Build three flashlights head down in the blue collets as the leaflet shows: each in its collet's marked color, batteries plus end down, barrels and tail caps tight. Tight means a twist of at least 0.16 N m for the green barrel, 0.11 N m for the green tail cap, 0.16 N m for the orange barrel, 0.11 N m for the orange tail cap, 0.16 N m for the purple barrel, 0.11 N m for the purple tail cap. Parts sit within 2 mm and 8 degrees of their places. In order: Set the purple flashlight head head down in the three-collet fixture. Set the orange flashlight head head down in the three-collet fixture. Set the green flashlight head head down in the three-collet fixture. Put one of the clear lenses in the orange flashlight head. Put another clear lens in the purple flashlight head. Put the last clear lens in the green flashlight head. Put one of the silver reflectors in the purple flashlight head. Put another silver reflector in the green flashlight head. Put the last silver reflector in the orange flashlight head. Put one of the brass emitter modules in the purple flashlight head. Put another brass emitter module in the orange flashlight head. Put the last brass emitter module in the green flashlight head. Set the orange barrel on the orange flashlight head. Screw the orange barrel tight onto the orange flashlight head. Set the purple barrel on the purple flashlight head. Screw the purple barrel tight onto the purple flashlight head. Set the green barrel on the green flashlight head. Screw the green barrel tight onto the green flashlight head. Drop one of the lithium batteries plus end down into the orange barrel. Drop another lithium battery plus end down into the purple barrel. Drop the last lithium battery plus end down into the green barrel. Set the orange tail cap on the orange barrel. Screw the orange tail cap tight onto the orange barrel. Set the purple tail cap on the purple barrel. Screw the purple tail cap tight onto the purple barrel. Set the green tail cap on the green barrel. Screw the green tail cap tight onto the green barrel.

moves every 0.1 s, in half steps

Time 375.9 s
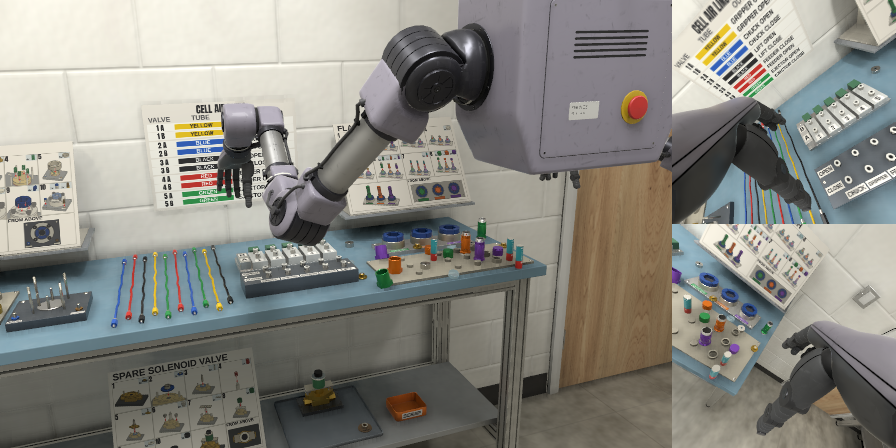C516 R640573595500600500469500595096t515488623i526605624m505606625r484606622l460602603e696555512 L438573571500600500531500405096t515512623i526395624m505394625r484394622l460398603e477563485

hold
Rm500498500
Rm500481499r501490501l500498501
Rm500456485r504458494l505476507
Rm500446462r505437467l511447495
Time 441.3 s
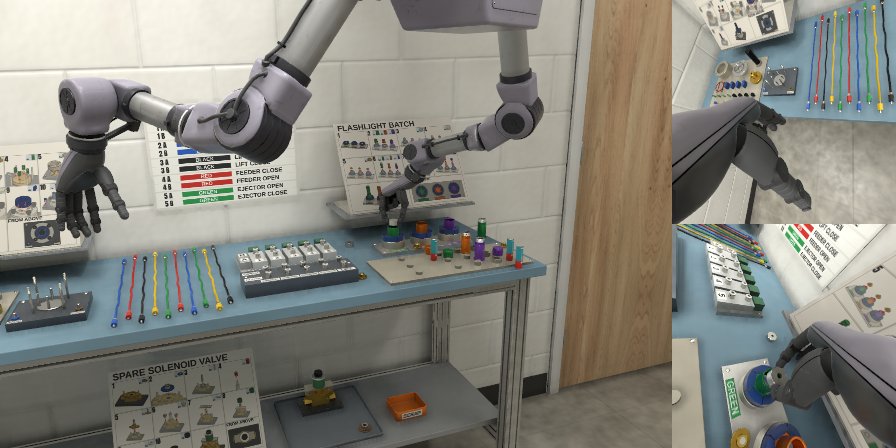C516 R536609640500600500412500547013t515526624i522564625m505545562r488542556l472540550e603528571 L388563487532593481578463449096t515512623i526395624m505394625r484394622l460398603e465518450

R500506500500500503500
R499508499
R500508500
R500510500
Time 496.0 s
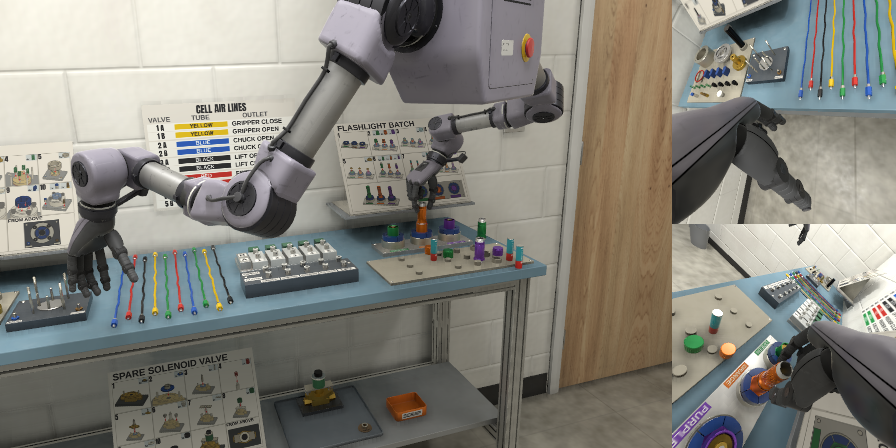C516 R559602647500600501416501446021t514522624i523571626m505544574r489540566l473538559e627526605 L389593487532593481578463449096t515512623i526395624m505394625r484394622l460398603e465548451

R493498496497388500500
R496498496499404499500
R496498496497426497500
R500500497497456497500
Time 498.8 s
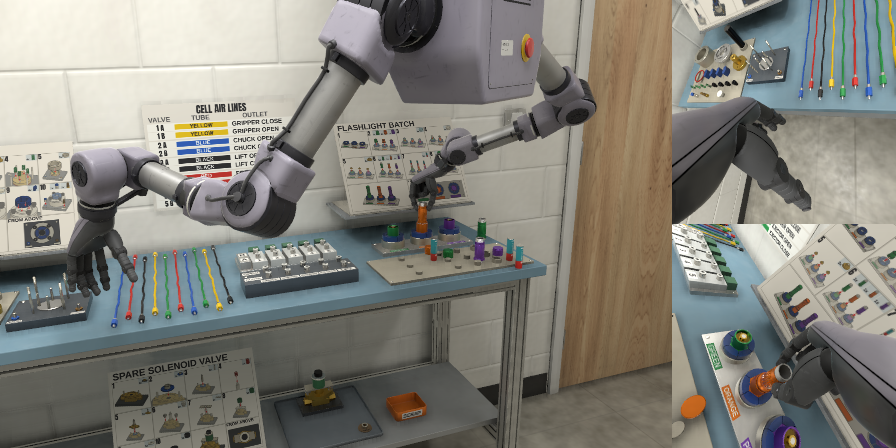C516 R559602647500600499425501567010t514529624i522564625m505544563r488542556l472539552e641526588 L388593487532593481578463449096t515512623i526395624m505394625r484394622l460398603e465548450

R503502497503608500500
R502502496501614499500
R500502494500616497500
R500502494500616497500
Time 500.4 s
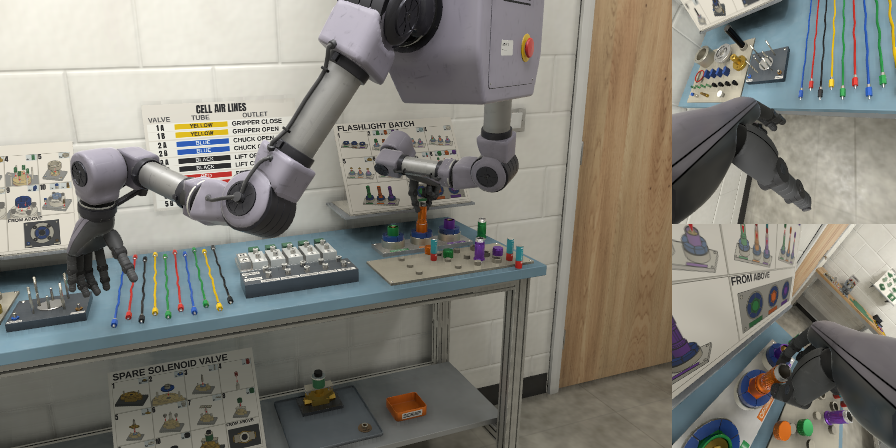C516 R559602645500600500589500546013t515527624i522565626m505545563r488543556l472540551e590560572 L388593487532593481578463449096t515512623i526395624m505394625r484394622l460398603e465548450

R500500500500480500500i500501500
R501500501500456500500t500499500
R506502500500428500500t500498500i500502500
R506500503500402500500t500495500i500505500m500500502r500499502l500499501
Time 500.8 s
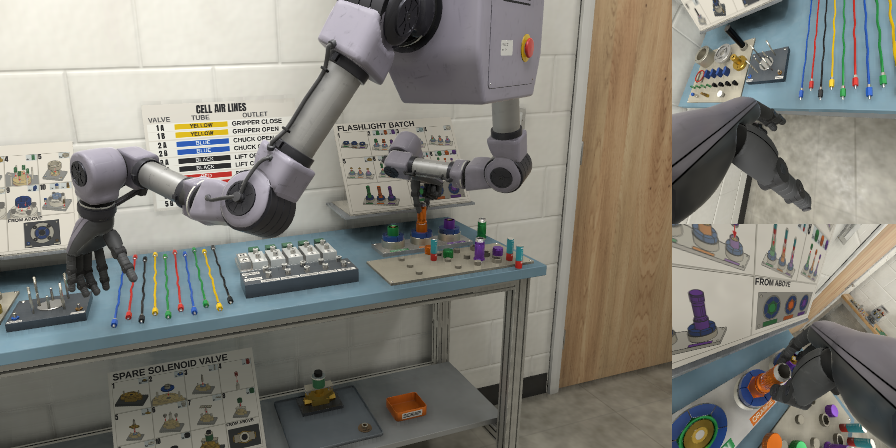C516 R560602646501600500566500575015t515526624i522567626m505545563r488543556l472540551e597560569 L388592487532593481578463449096t515512623i526395624m505394625r484394622l460398603e465548450

R504500502500392500500m500499506r500499505l500499504
R501500504500386503500m500498507r500499505l500499504
R501500504500384503500m500499507r500499505l500499505
R501498504500384503500m500500505r500499505l500499504
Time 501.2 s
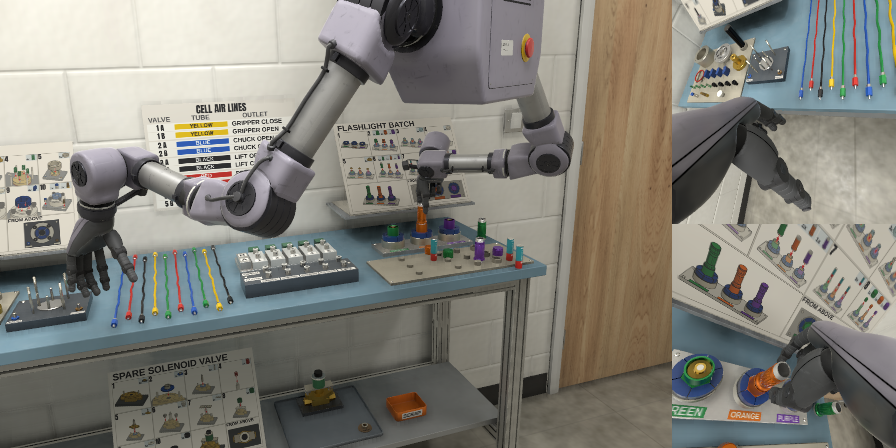C516 R560602646502600500492500600020t515522624i523571626m505543571r488542562l473538556e622551569 L388593487532593481578463449096t515512623i526395624m505394625r484394622l460398603e465548450

R498498504500386503500m500501504r500498504l500499504
R498498504500386503500r500499503
R498496504500396503500m500500501
R497498503497402503500
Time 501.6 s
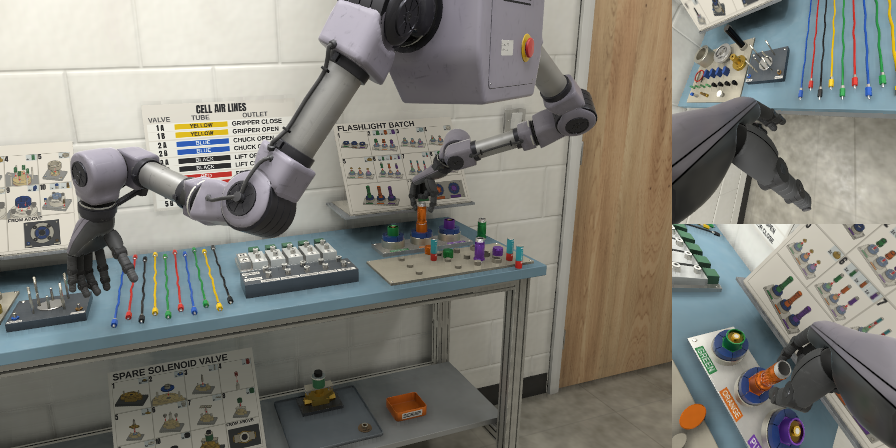C516 R559602647501600501425501566021t515522624i523571626m505544574r489540566l473538559e641529585 L388593487532593481578463449096t515512623i526395624m505394625r484394622l460398603e465548451

R497498503497410503500
R498498504499420501500
R498498504499424501500
R497498503499424501500
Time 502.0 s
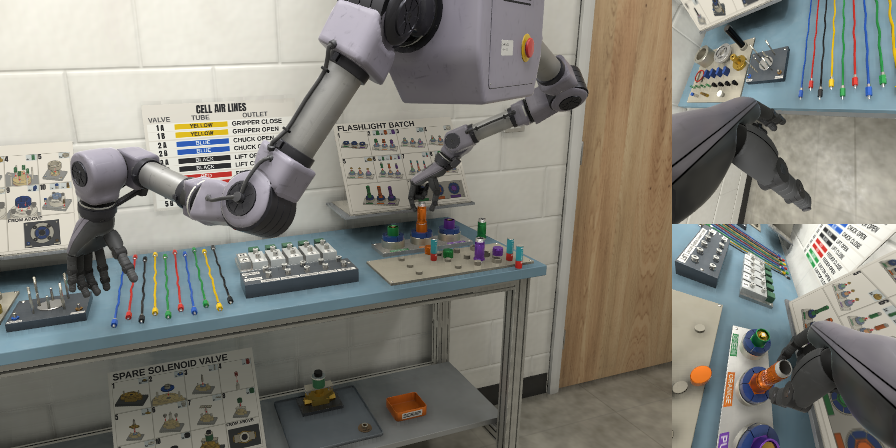C516 R559602647501600501401501515020t515522624i523571626m505543574r489540566l473538559e640515600 L388593487532593481578463449096t515512623i526395624m505394625r484394622l460398603e465548451

R494498500499422501500
R493498498499416501500
R492498497497404500500
R494496497497396500500
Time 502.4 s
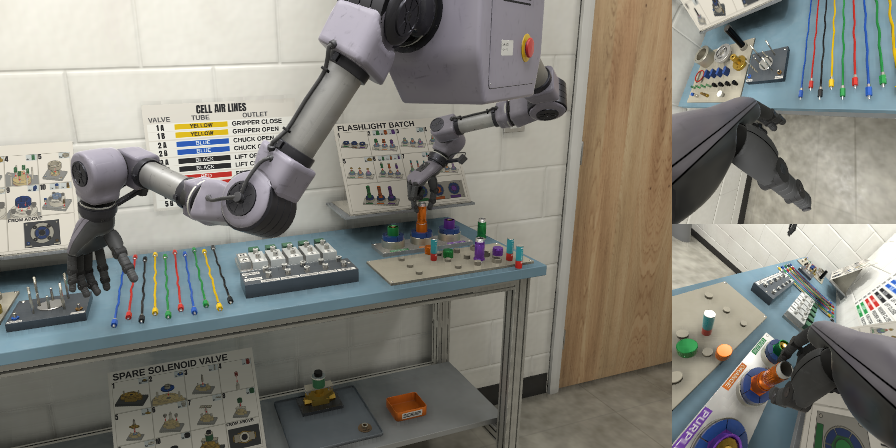C516 R559602647501600501411501455021t515522624i523571626m505543574r489540566l473538559e631522605 L388593487532593481578463449096t515512623i526395624m505394625r484394622l460398603e465548451

R493498496497390500500
R493498496497388500500
R493498496499400499500
R496498496499424499500
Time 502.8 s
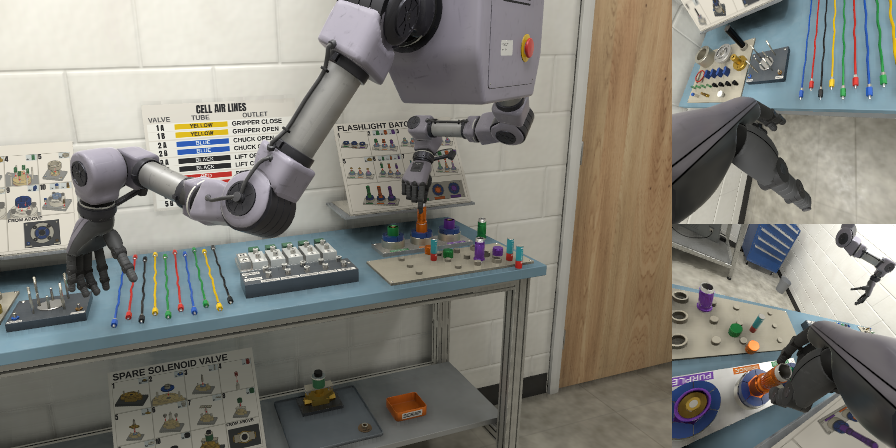C516 R558602647499600501462500407021t515522624i523571626m505543574r489540566l473538559e610537606 L388592487532593481578463449096t515512623i526395624m505394625r484394622l460398603e465548451

R500498497499454496500
hold
hold
hold
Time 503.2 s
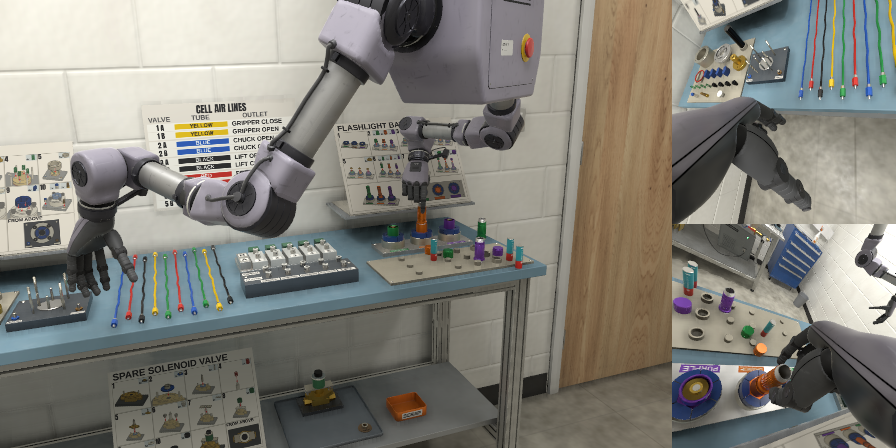C516 R558602646500600500476500403021t515522624i523571626m505543574r489540566l473538559e603540605 L388593487532593481578463449096t515512623i526395624m505394625r484394622l460398603e465548450

Ri500499500
R499500501500502500500t500504500i499495500
Ri499495500
Rt500504500i499494500
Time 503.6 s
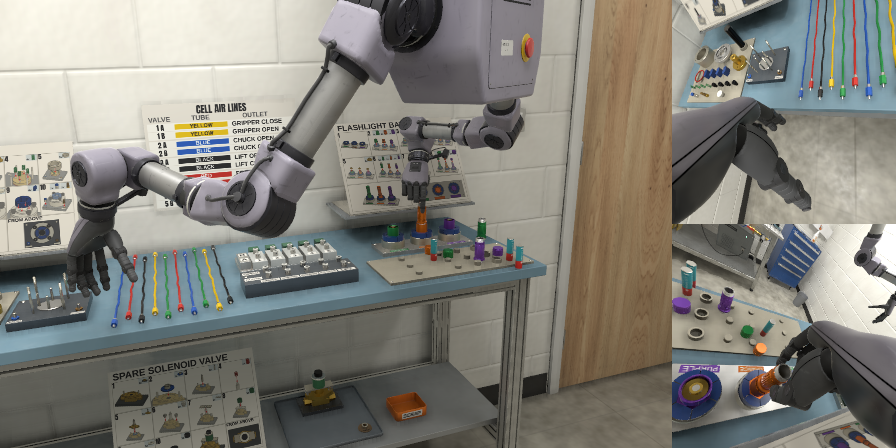C516 R558602646500600500475500403016t515525624i522567626m505543574r489540566l473538559e603540606 L388593487532593481578463449096t515512623i526395624m505394625r484394622l460398603e465548450

Rt500504500i499494500
R500500500500504500500t500504500i499494500
R501500501500520500500t501500500i500497499
R501500501500542500500t501505499i500494498m500500499r500500499l500500499
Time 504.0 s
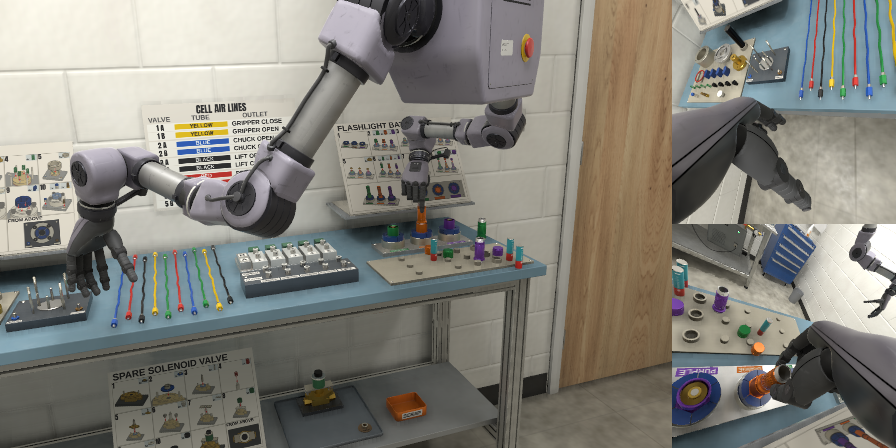C516 R558602647501600500466500406013t515526625i522564626m505543574r489540566l473538559e604539606 L388592487532593481578463449096t515512623i526395624m505394625r484394622l460398603e465548450

R503502503500574500500t501509497i499490496m500500497r500500497l500500497
R504502504500598500500t501512497i499489496
R507500504501610501500t502511497m500500497r500500497l500500498
R506500503501612501500t503510498m500500497r500500497l500500498
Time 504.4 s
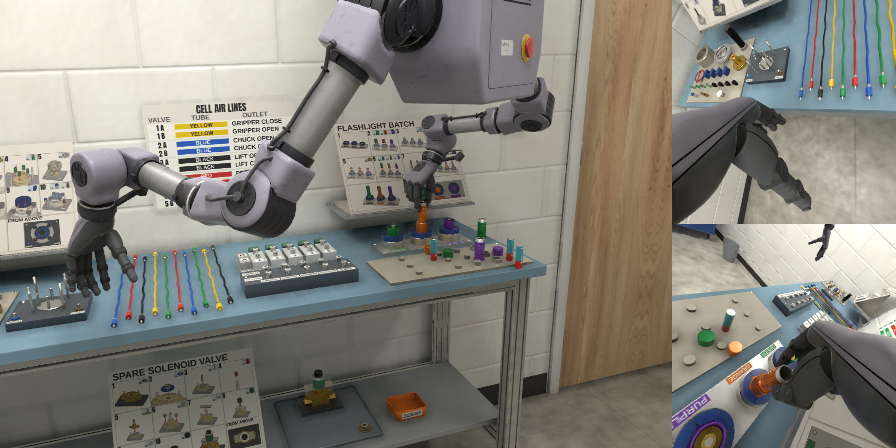C516 R558602647502600501415502448011t513528624i522563625m505544570r489540562l473538556e623529605 L388593487532593481578463449096t515512623i526395624m505394625r484394622l460398603e465548450

R506500503500604503500t504510498m500500497l500500498
R504500502500594503500m500500497r500500497l500500498
R504502502501586501500
R504502499501578501500m500500497r500501497l500501498
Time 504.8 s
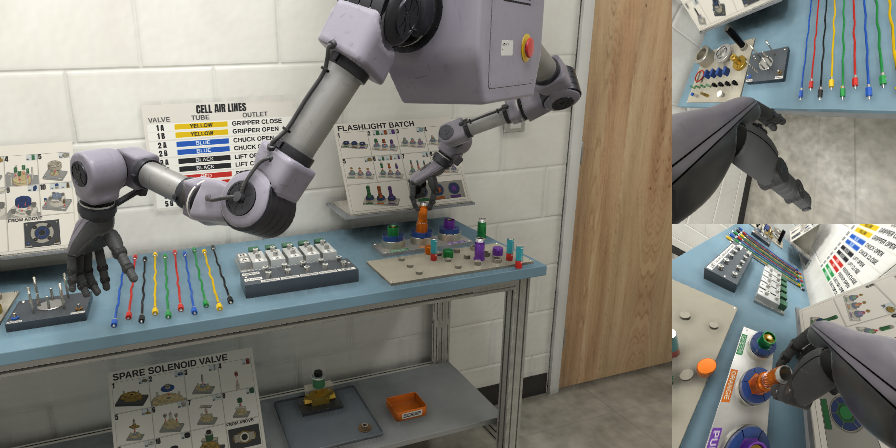C516 R559602648501600499401502510011t514527624i522562625m505544567r488541559l473538554e637515603 L388593487532593481578463449096t515512623i526395624m505394625r484394622l460398603e465548450

R503500497501574501500
R503500497501576501500t503511497i499490497m500500497r500501498l500501498
R502502496503582500500
R502502496503588500500
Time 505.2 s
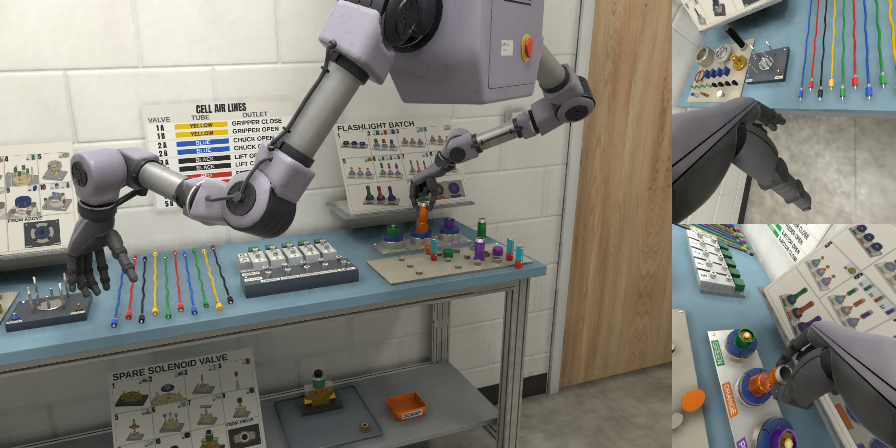C516 R559602647501600499420501560011t514527624i522563625m505544563r488542556l473539552e642522592 L388593487532593481578463449096t515512623i526395624m505394625r484394622l460398603e465548450

R502502496503598500500m500501499r500501499l500501499
R502502496503610500500
R502502496501616499500
R500500494501616499500
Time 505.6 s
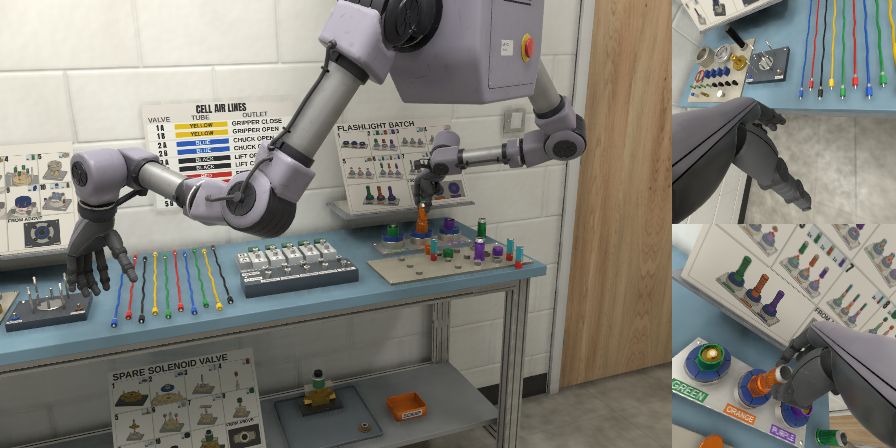C516 R560602647499600499484501599011t514528624i522563625m505545563r488543556l472540551e632542575 L388593487532593481578463449096t515512623i526395624m505394625r484394622l460398603e465548450

R500500494500616497500
R497502494500614497500
R496502496500612497500
R496500496500612497500
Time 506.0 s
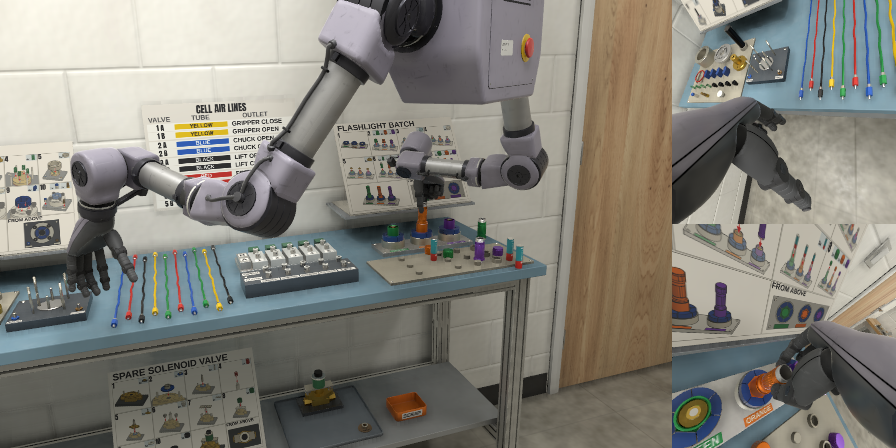C516 R560602646499600500560501580011t514528624i522563625m505545563r488543556l472540551e606558567 L388593487532593481578463449096t515512623i526395624m505394625r484394622l460398603e465548450

R496500496499598496500
R497500497499574496500
R499500496499546496500
R500500497499520499500t503510498i499490497
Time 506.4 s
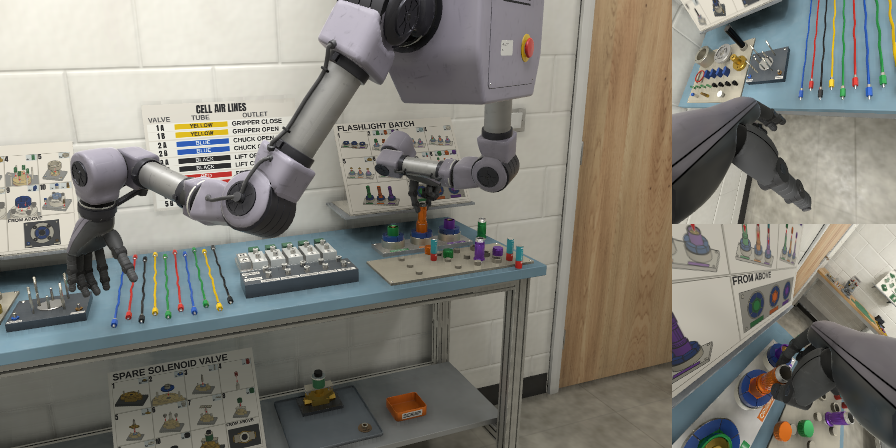C516 R559602645500600500589500546011t514528624i522563625m505545563r488543556l472540551e591560572 L388593487532593481578463449096t515512623i526395624m505394625r484394622l460398603e465548450

Rt503506499i499494498
Rt503504499i499496499m500500501r500500501l500500501
Rt503504499m500500502r500499502
Rt501502500i500498500m500500501r500500501
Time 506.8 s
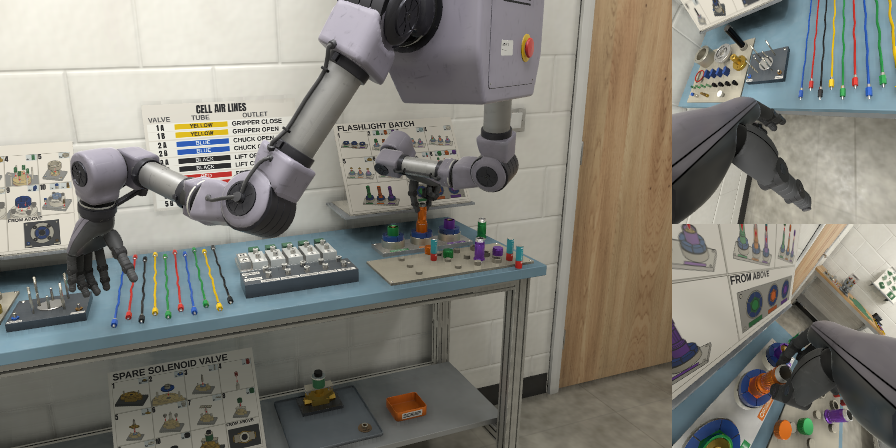C516 R559602645500600500589500545012t515527624i522563626m505545564r488542557l472540552e590560572 L388593487532593481578463449096t515512623i526395624m505394625r484394622l460398603e465548450

R500500500500498500500t499500500i500499500m500500499r500500499l500500499
Rt499500500i500500499
R500500500500498500500t499500500
R500500500500484500500t500499500i500501500
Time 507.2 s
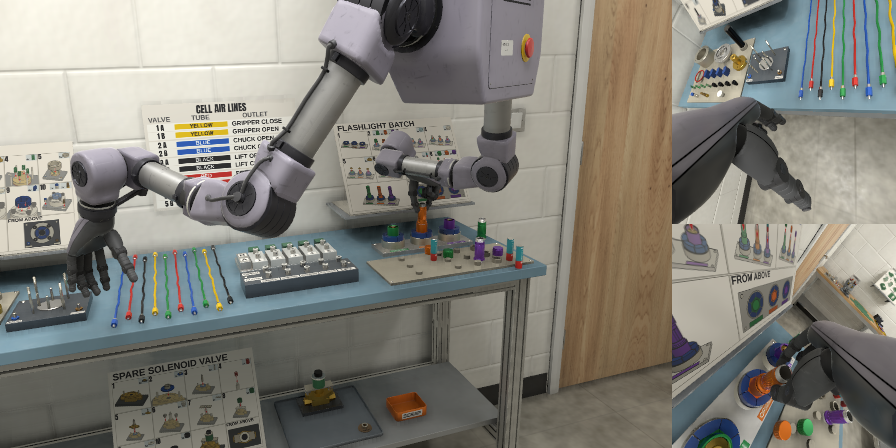C516 R559602645500600500588500547014t514526624i522565625m505545563r488542556l472540551e590560572 L388593487532593481578463449096t515512623i526395624m505394625r484394622l460398603e465548450

R503500500500464500500t500498500i500502500
R504502502500436500500t500495500i500506500m500500502r500500501l500499501
R504502502500410500500t501496500m500499506r500499505l500499504
R503500503500394500500t501498500r500499506l500499505
